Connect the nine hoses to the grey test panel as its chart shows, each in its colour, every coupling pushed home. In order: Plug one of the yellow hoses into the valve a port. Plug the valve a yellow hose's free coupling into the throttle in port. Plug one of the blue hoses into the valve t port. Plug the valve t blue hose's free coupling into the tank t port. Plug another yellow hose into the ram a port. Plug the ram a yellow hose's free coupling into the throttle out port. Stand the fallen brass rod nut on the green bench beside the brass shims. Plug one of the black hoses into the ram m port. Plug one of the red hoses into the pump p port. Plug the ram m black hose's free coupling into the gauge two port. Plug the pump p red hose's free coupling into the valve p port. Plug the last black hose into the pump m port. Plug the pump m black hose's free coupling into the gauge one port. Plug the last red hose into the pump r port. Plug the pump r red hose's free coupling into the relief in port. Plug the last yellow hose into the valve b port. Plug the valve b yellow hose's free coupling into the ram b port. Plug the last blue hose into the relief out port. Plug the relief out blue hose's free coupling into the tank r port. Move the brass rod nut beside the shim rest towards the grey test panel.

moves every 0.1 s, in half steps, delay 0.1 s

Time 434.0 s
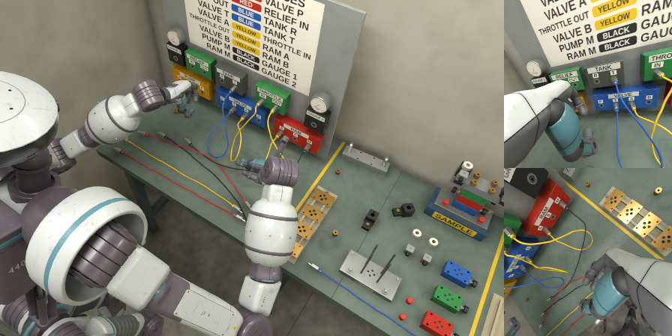C554 R498767447424537554548587509030t521533653i533583654m509583654e500781320 L449769521534593511480519404015t525467633i526417635m508445593e329784467

L500502500e552546433
Le556540432
Le548530444
hold
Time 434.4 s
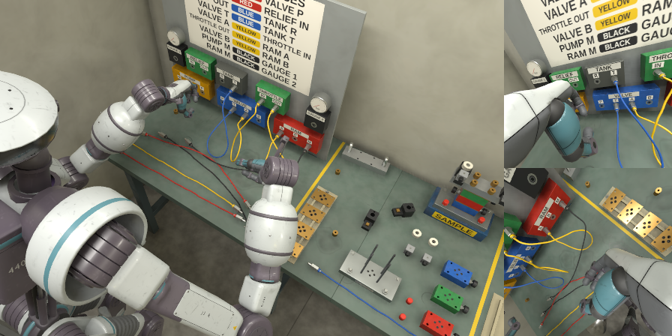C554 R498767447424537554548587509030t521533653i533583654m509583654e500781320 L449769521534593511480519404015t525467633i526417635m508445593e340794453

hold
hold
R489506508500496498500 L493512505501502504500
R478514516499490496500 L485524510500504510500
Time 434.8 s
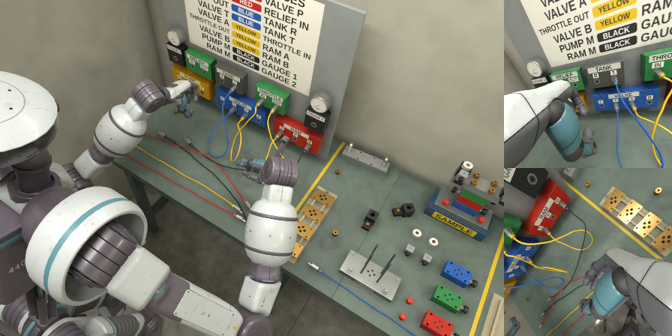C554 R498767447424537554548587509030t521533653i533583654m509583654e500781320 L449769521534593512481519404015t525467633i526417635m508445593e343795450

R467522520497484496500 L479536518498508514500
R461528522494482499500 L475542522497512519500
R463528522494482499500 L470554525496516525500
R471524521496484499500 L466564530497518529500
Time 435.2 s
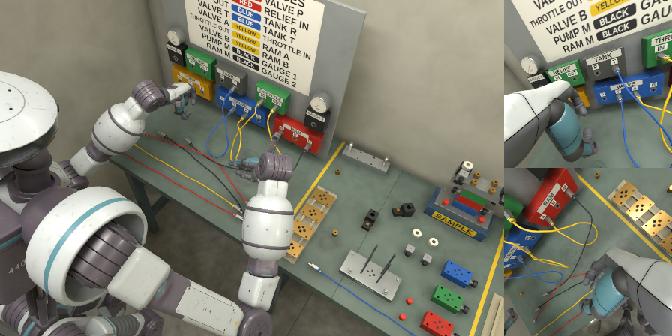C554 R491771451420539545549586512030t521533653i533583654m509583654e501782325 L445776524525596509473516405015t525467633i526417635m508445593e338794453

R483516511498490498500 L463574536496518527500
L464582542496516525500
L471584547497512517500
L479580548499506508500
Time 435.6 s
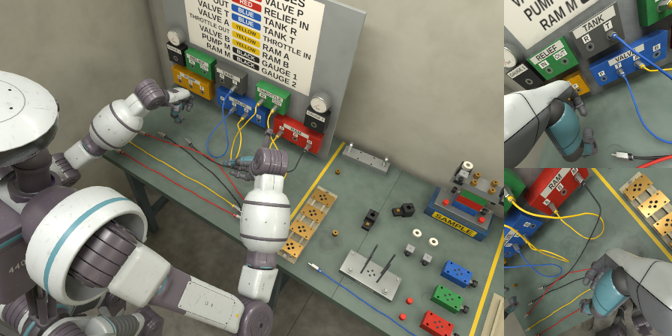C554 R487775453417541538549586514030t521533653i533583654m509583654e501782328 L437790530508600505460507408015t525467633i526417635m508445593e330790458

L488566540501502504500
L493544530
L496522515
R500500500
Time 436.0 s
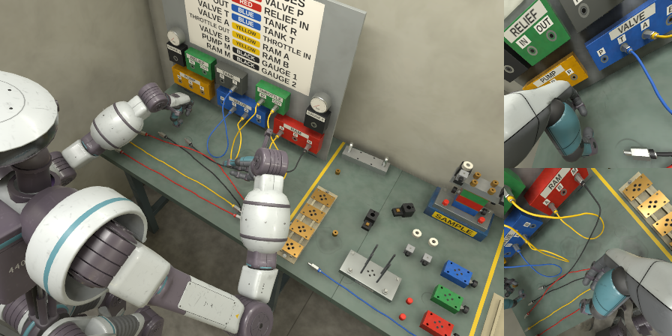C554 R487775453417541538549586514030t521533653i533583654m509583654e501782328 L433806540501600503456503410015t525467633i526417635m508445593e327790458

hold
hold
hold
Rt500495501i500507502m500496497
Rt500481503i497522504m498481483
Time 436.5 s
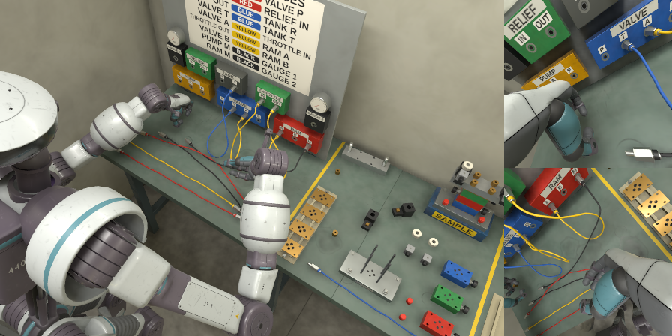C554 R487775453417541538549586514030t521533653i533583654m509583654e501782328 L433807541501600504456504410015t525467633i526417635m508445593e327790458

Rt500466501i494535501m498475464
Rt500462498i490536496m500478451
Rt501472496i493524495m501490460
Rt500485497i494511497m501497481
